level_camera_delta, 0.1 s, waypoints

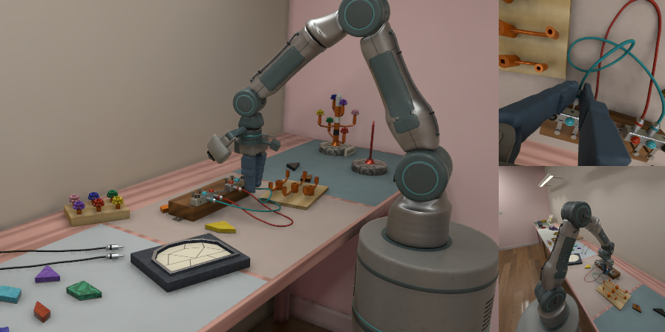R 22 552 1602, 4 100 4, -56 6 -83, 8. Base. Camera 604, 1 29 96, 100 -3 0

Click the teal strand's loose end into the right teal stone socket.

R490499508500500500498 B500500500
